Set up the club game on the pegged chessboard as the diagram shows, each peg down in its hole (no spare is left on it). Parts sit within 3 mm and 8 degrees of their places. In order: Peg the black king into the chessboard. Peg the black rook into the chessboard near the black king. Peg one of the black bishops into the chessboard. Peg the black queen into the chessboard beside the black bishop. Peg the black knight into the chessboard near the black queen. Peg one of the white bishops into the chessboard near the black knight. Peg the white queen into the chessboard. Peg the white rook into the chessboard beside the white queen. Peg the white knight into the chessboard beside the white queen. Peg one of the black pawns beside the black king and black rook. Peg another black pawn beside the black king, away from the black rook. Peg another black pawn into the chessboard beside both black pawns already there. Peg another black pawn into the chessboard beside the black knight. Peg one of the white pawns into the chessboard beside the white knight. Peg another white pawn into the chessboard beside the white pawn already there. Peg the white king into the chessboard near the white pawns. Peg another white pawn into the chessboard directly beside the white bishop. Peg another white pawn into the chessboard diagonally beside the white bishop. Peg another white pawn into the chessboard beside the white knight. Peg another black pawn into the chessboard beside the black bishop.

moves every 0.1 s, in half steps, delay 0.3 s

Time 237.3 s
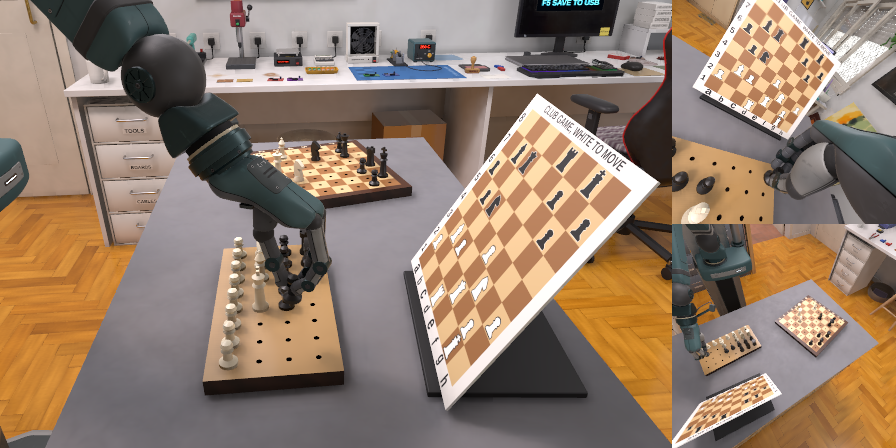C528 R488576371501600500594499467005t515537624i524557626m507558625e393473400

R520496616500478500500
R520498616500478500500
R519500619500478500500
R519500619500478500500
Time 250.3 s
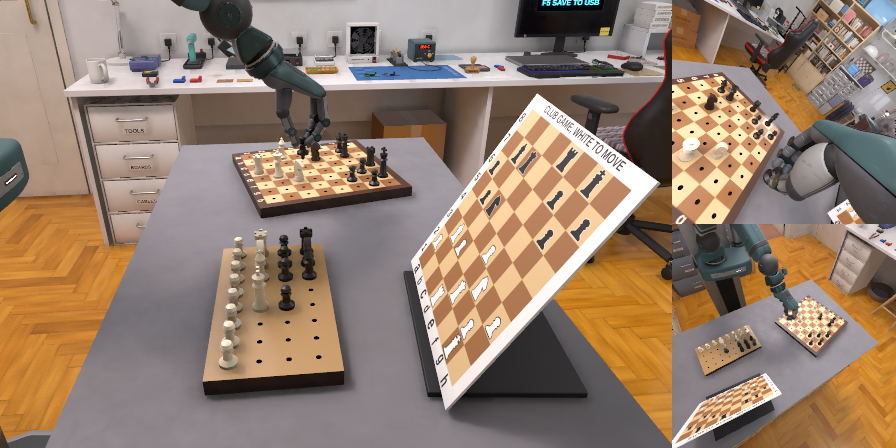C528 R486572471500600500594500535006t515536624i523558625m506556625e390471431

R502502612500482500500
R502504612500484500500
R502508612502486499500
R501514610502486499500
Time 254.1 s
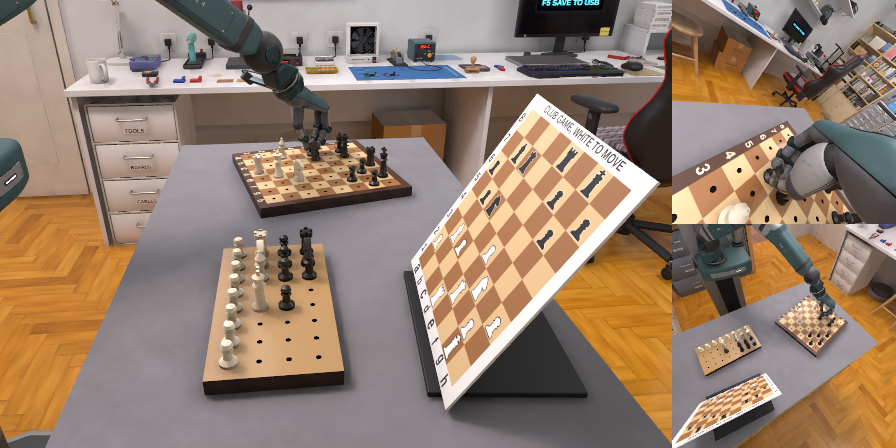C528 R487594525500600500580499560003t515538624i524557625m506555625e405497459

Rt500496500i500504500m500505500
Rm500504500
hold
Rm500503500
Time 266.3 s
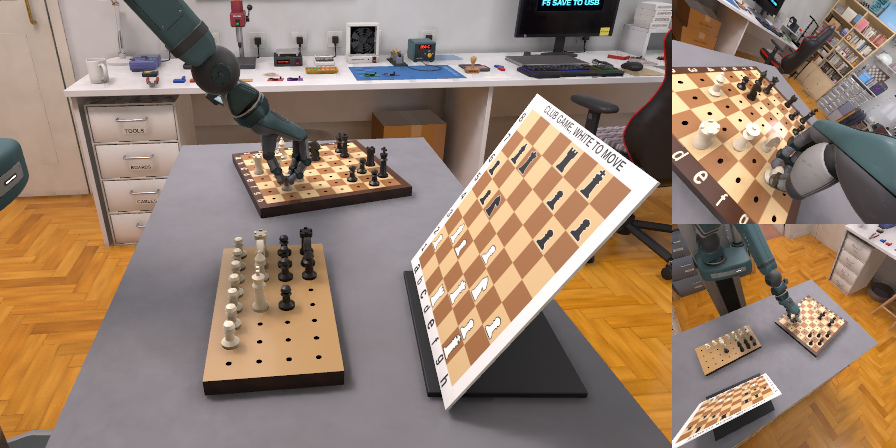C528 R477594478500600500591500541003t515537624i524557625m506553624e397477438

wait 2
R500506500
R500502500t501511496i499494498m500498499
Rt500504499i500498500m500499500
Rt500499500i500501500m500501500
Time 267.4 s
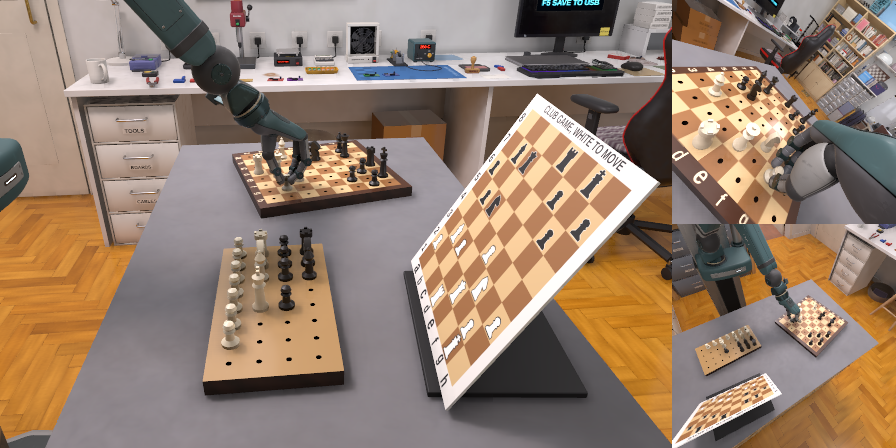C528 R477594478500600500591500541006t515536624i524558625m506554624e397477438

Rt500499500i499500500m500503501
R501496502m500503501
R500488503i500501500m501503501
R500476503t500499500i500501500
R499462498
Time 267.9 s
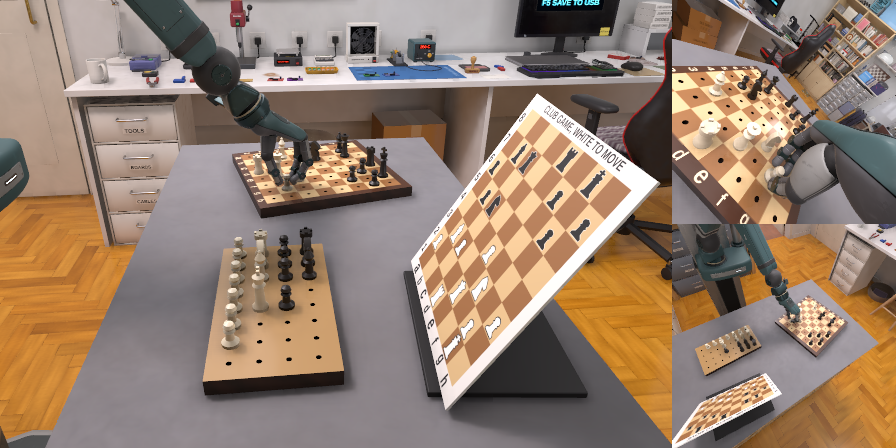C528 R477594478500600500591500541012t515533624i524561625m506559624e397478438

R498444484500502500500m500501500
R499434464500506500500t501500500
R495440435500512500500t501505499i500498500m500498500
R494456410500516500500t501500500i500501500m500501500
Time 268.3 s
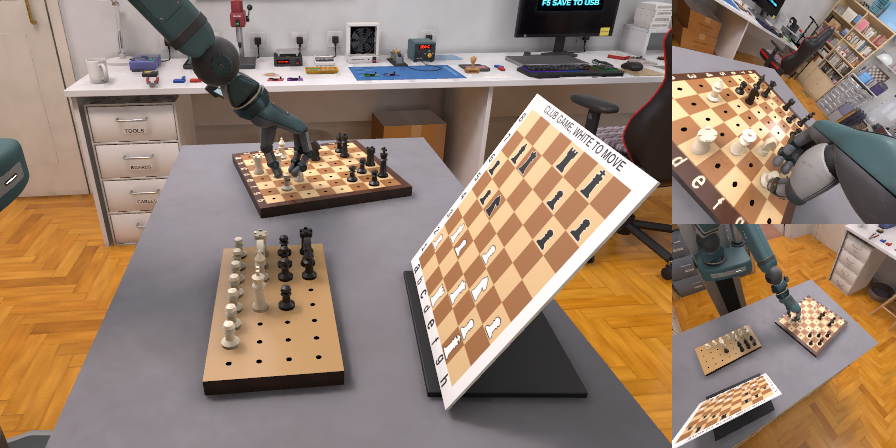C528 R477589479500600500591500541015t515532624i524562625m507561625e395476437

R493474399500520500500t500505499i500498499m500498499
R493486394498520501500t500498500i500501500m500501500
R493492391498522501500t500504499i500497500m500498500
R494496389498522501500t501509498i499495499m500496499
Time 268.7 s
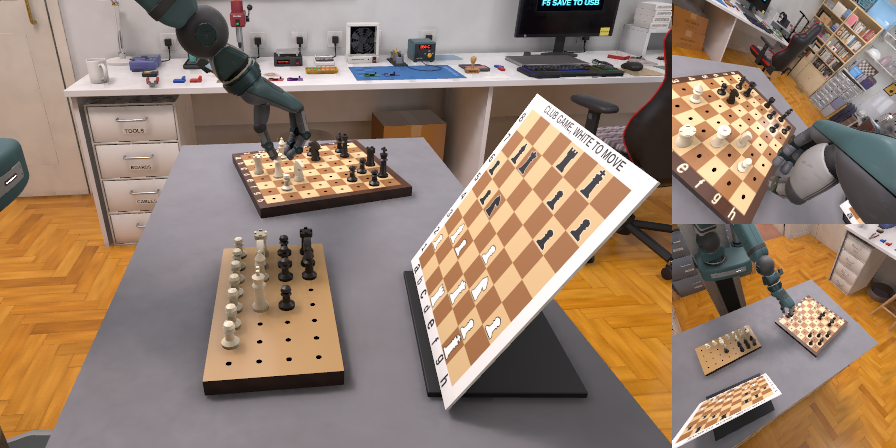C528 R476577466501600500594499534012t515534624i524561625m507561625e386469430

R495500387500524500500t501513496i499493498m499493498
R495502387500524500500t499495502i500502501m500501501
R495500387498524501500
R492500387498524501500
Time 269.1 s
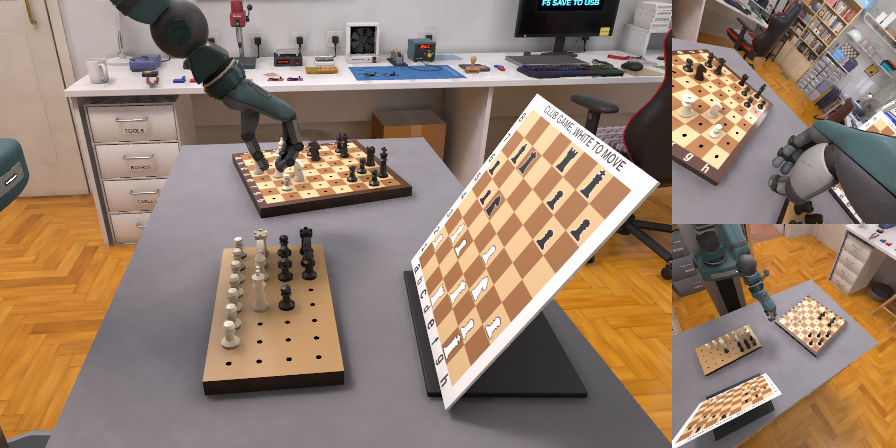C528 R475575447500600501598500520009t516536623i524560625m507560624e381465423

R492500387498524501500
R492500387499524498500m500501500
R492500387499524498500
R492500387498524501500
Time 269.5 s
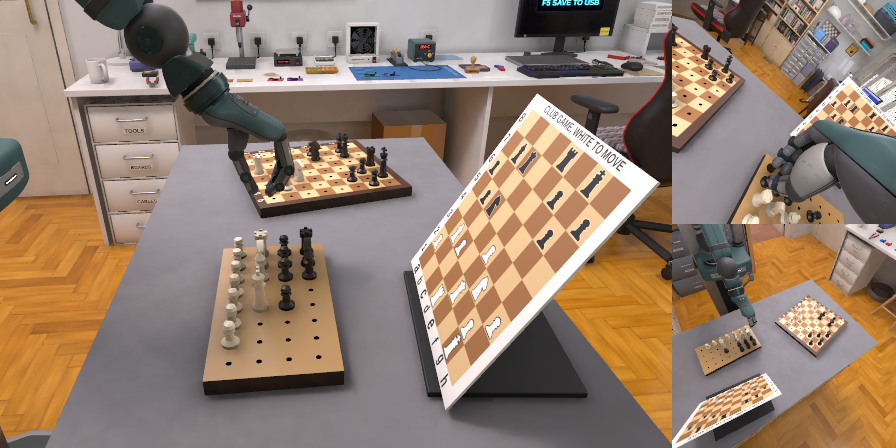C528 R473575425500600501600500503010t515535624i523560625m506560625e378464417

R494502386498524501500
R492502387500524500500
R492504390500524500500
R492506397500522500500
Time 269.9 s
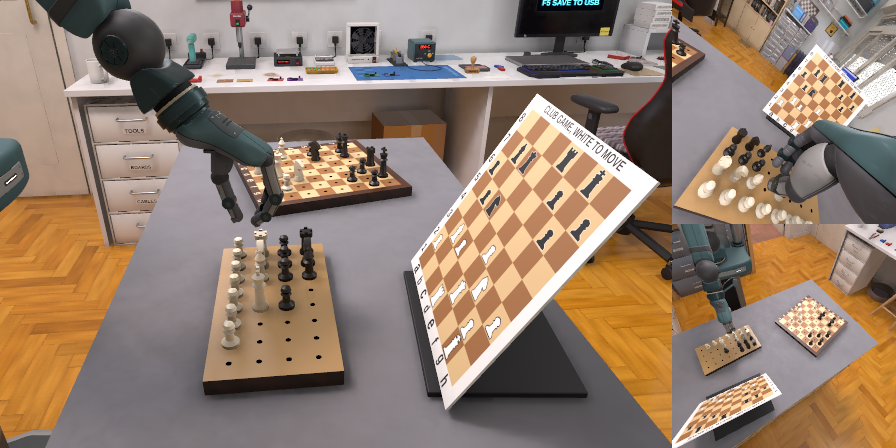C528 R471575399500600500598500483013t515533625i523560626m507561625e377464411

R494508413498516501500
R495510435497512500500
R495516459
R498520480500504500500
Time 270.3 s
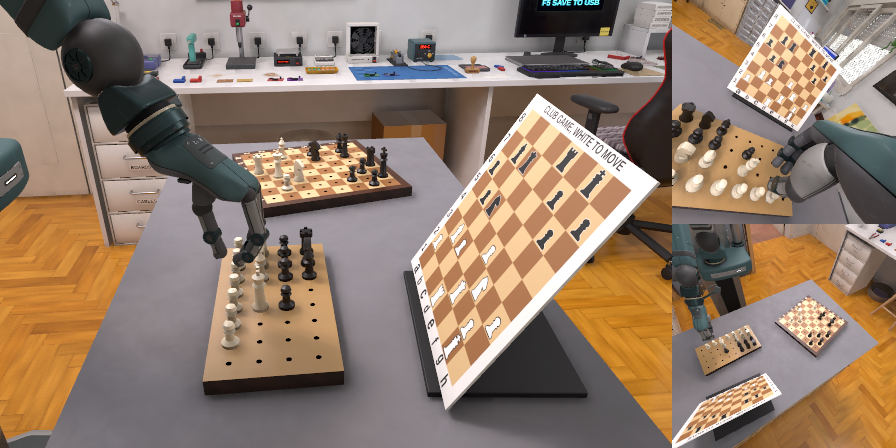C528 R470576380500600501595500468013t515533625i523560626m506561625e379465405

R500514493500502500500
hold
hold
R500512500
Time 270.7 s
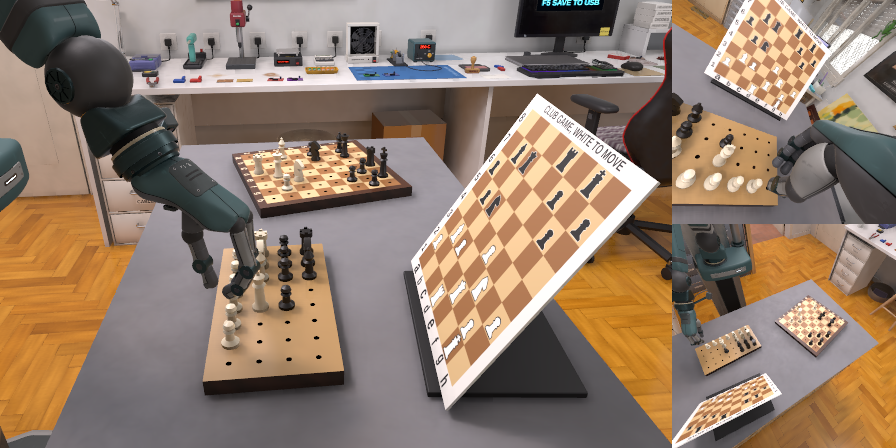C528 R469579368500600500592500460013t515533625i524560626m506561625e382467402

R500528500
R500540500
R500544500
R500538500
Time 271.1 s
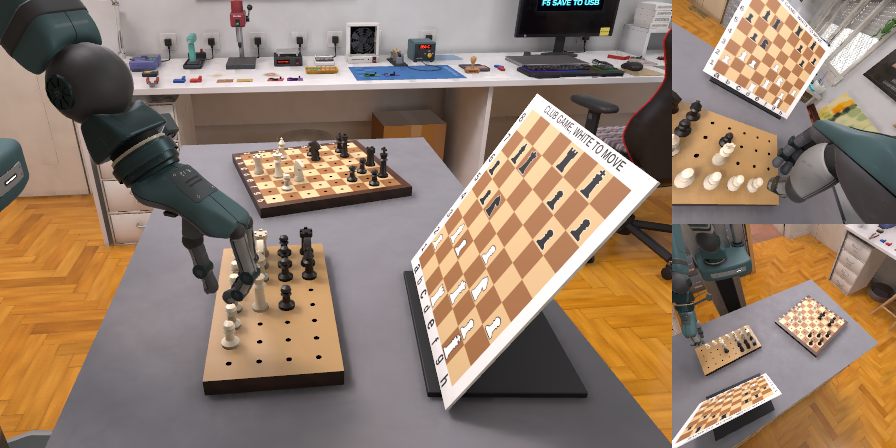C528 R469581368500600500592500460013t515533625i524560626m506561625e383467401

R498532501
R498524501
R500518500
R500510500
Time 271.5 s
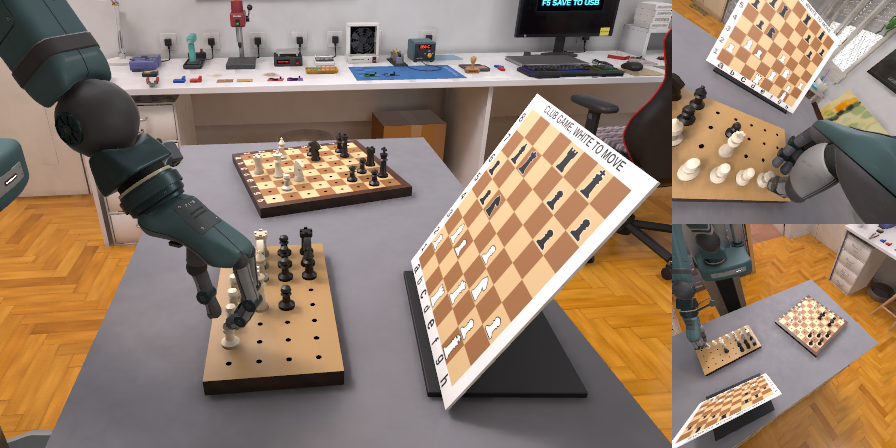C528 R469589368500600500592500460013t515533625i524560626m506561625e388470399

hold
hold
Rt500506500i500494500m500495500
hold
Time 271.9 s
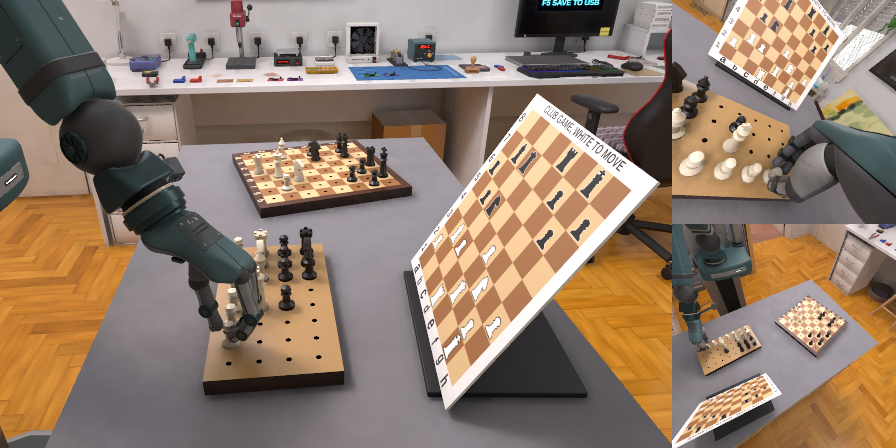C528 R469593368500600500592500460013t515533625i524560626m506561625e390472398

Rt500507499i500493499m500495500
Rt501503499i500497499m500499500
Rt501506498i499496499m500499499
hold
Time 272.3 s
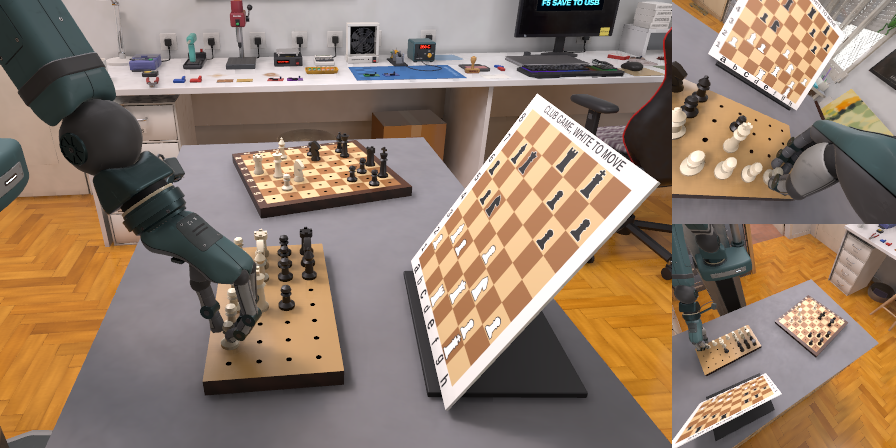C528 R469593368500600500592500460007t515536625i524557626m507558625e390472398

Rm500498499
Ri499496498
hold
hold
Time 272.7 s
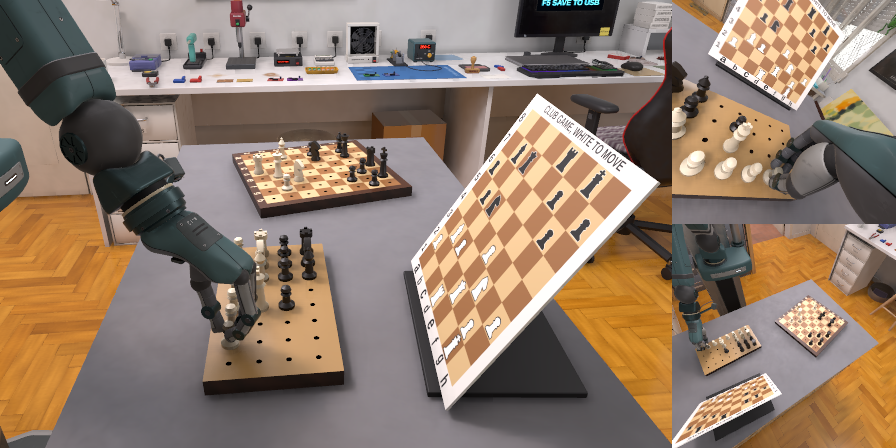C528 R469593368500600500592500460005t514537625i524557626m507557625e390472398

R500490500
R500478500
R500464503
R501452509500498500500
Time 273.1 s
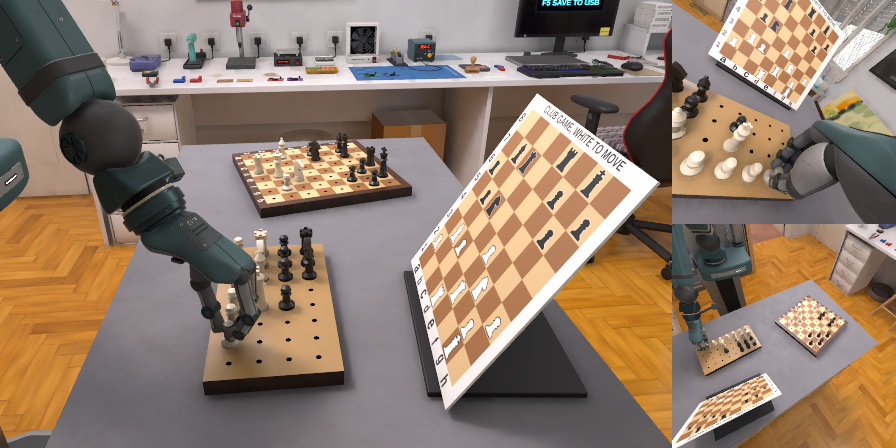C528 R469593368500600500592500460005t514537625i524557626m507557625e390472398

R504440526500494500500
R510432547500488500500
R514442574500484500500
R516456594500480500500
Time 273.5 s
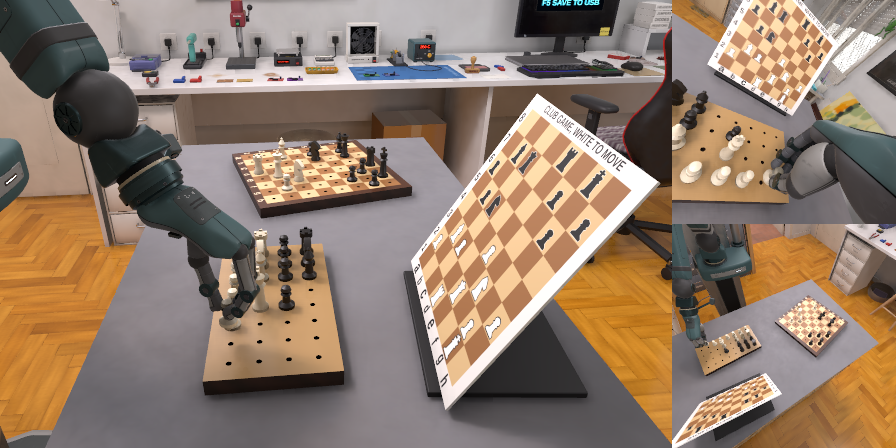C528 R469585369500600500592500461005t514537625i524557626m507557625e386469400

R518474603501478502500
R520484606500476500500
R520494609500476500500
R519498612500476500500
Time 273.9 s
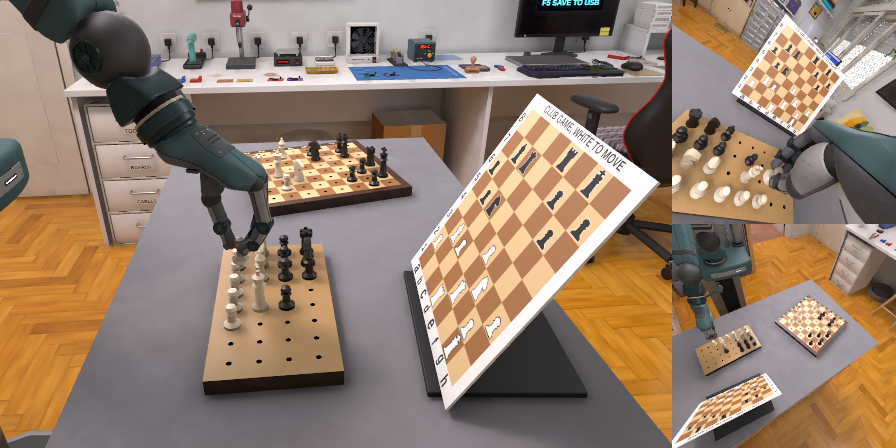C528 R472573385500600500596500473005t514537625i524557626m507557625e379465407

R520500614502476499500
R519500612502476499500
R519500612501476502500
R519500612501478502500
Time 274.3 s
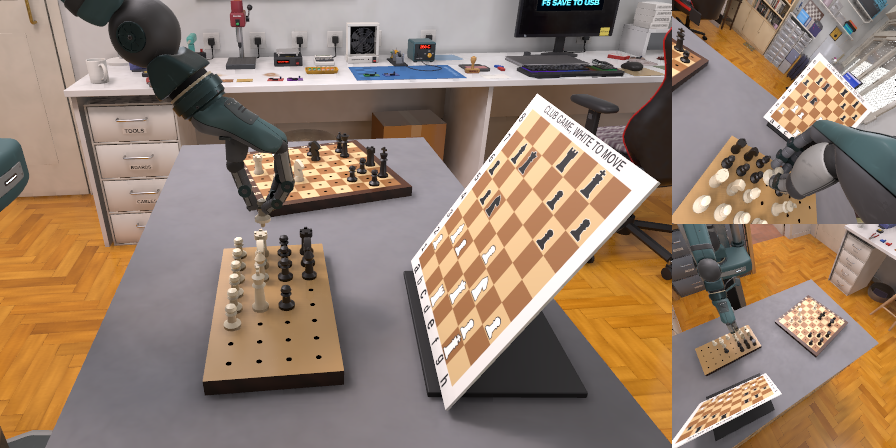C528 R476572408500600500600500491005t514537625i524557626m507557625e378464413

R519500612502478499500
R519500612502478499500
R518502610502478499500t502505499
R518506610502480499500
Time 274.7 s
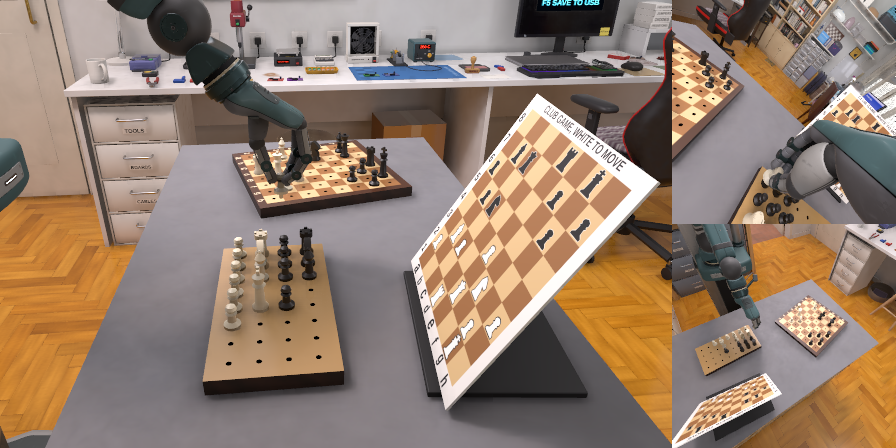C528 R480572430499600500600501508005t514537625i524557626m507557625e382465418

R518512610502480499500
R516520607500482500500
R514536598500484500500
R512550585500486500500
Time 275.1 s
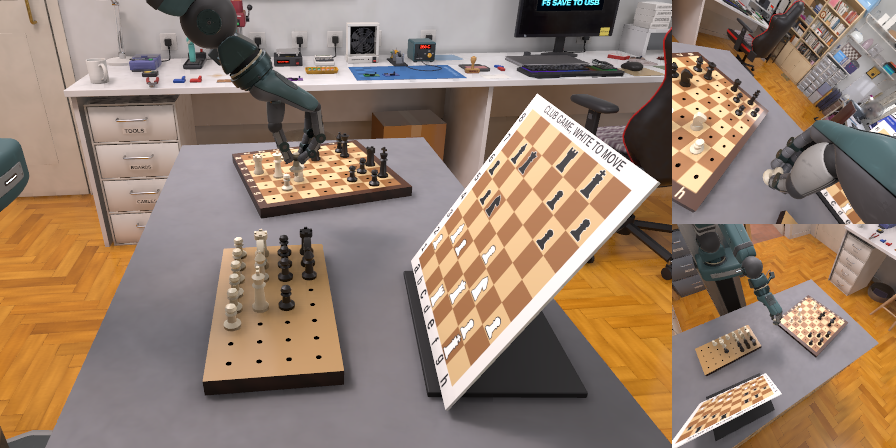C528 R485573453500600500597500523005t515536625i524557626m507557625e387468425

R508556559502490499500
R504554529
R500542510
R500530503
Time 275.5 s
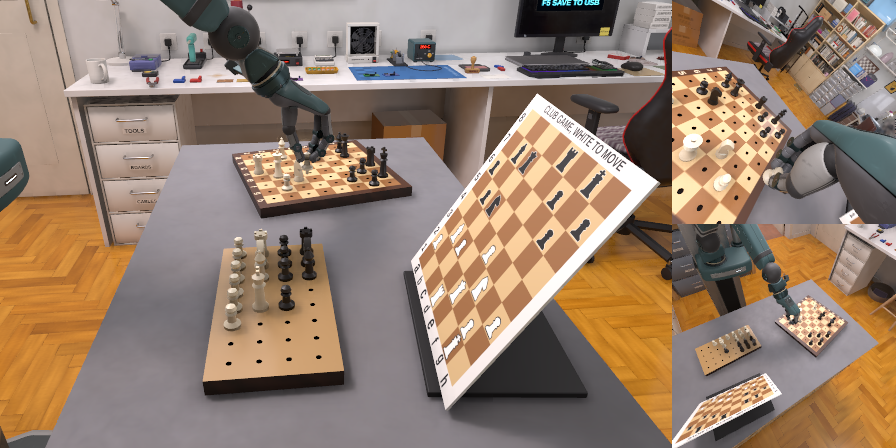C528 R488581472499600500594501535005t515536625i524557626m507557625e395474433

R498516501
hold
hold
R498502497
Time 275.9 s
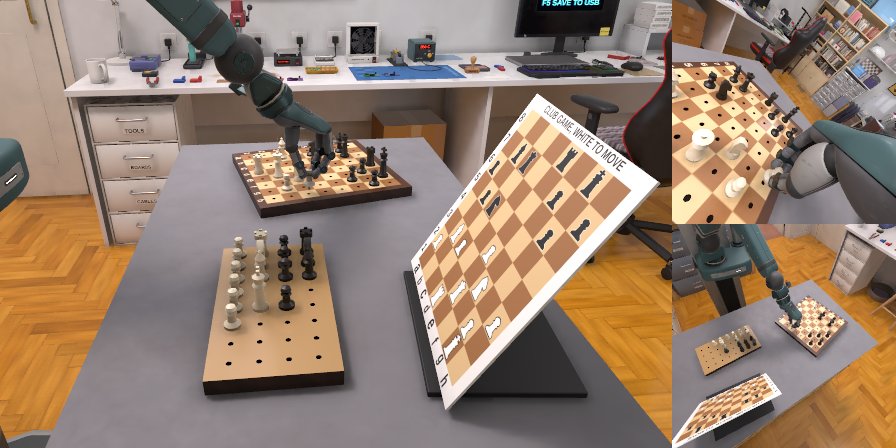C528 R488589474500600500593500536005t515536625i524557626m507557625e400479436

R499504496
R499506496
R499510498
R500512500
R500510500
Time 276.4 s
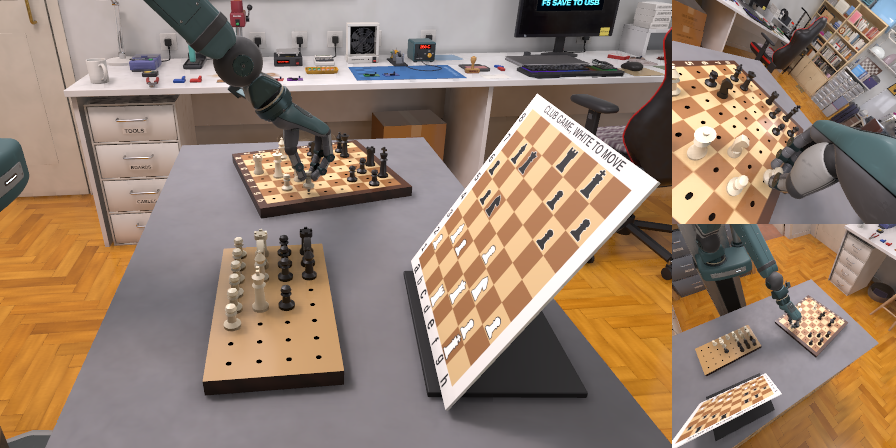C528 R488590474500600500594500535005t515536625i524557626m507557625e400479436

hold
hold
R500504500
hold
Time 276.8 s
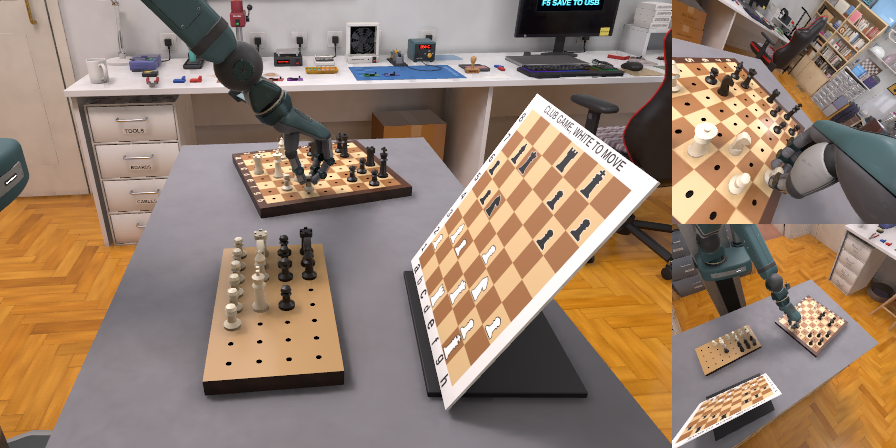C528 R488592474500600500594500535005t515536625i524556626m507557625e401480437

Rt502507498m500498499
R500508500t502511496i499494498m499496498
R498512501t502512496
R497514500i498493498
R497512500
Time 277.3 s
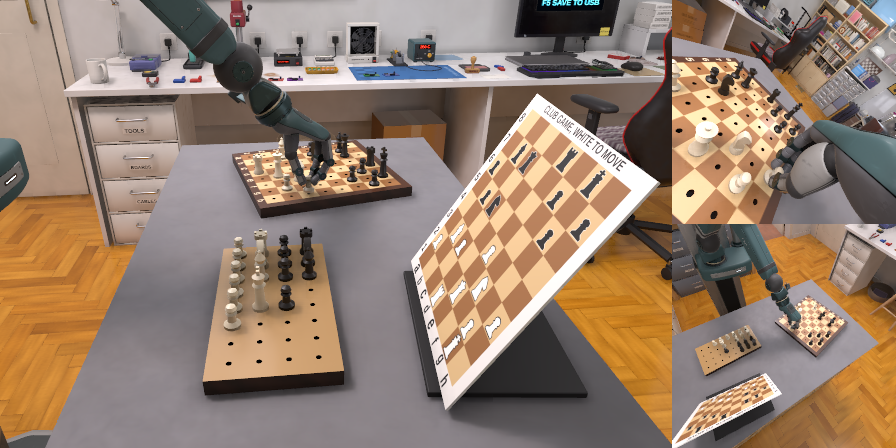C528 R488592474500600500594500535005t515537625i524556626m507556625e401480437

hold
R500508500
hold
hold
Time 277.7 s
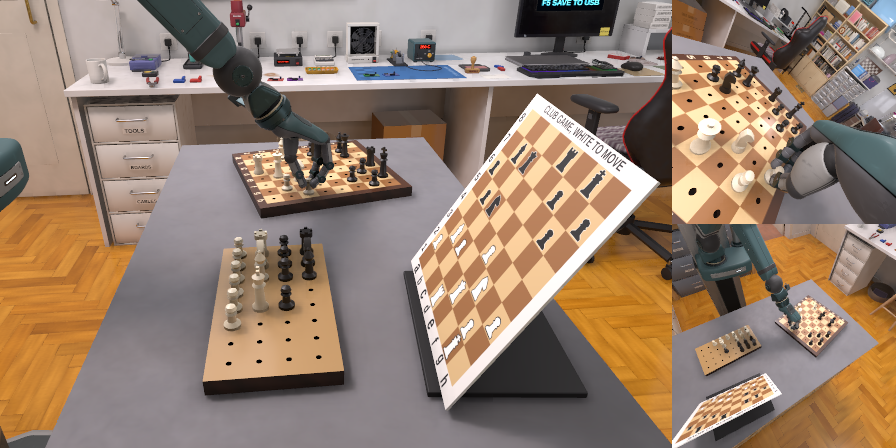C528 R487594474500600500594499535003t515538624i524557626m506555624e402481437

R500510500t503512496i498492497m500496499
R500512500t503515495i498490497m500495498
Rt503516494i498490496
hold
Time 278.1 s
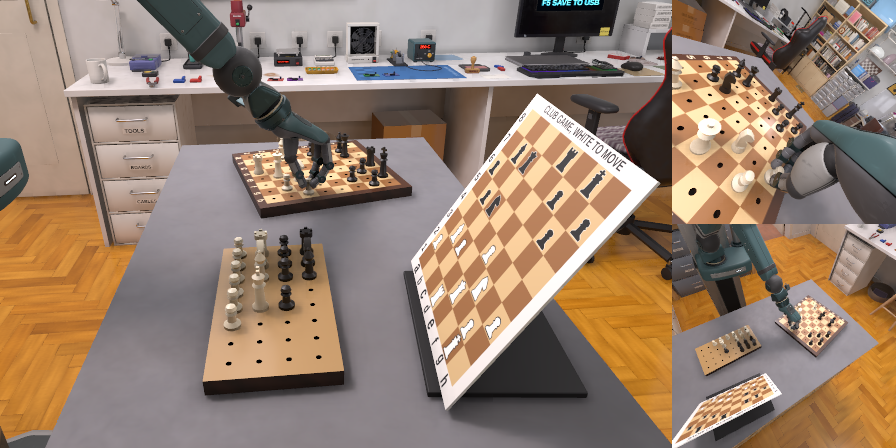C528 R488594474501600501594499535003t514538624i524556626m506555624e402481437

hold
R498506501
R498502501t503512496i498493498m500497499
Rt501504499i499498499m500499499
Rt500499500i500501500m500501500
Rt500497500i500503500m500503500
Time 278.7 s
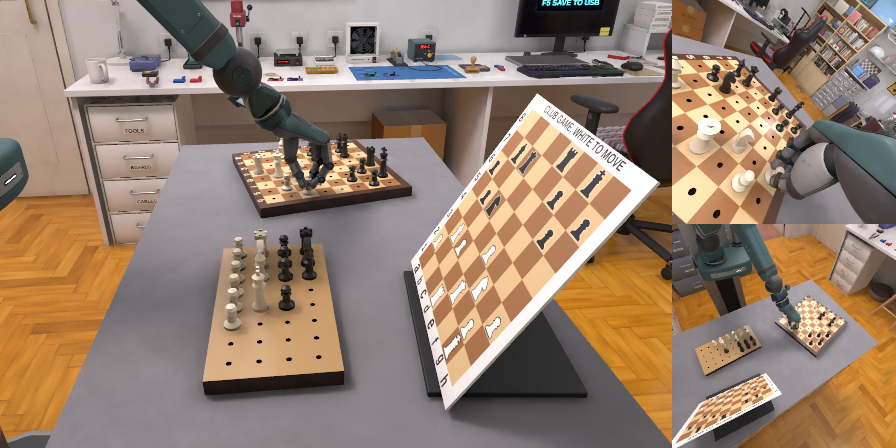C528 R488594474501600501594499535002t514538624i524555625m506554624e402481437

Rt500495500i500504500m500505500
R500502500t501493500i500507499m500509501
Rt501495500m501509502
Rt501498500i500503500m501505501
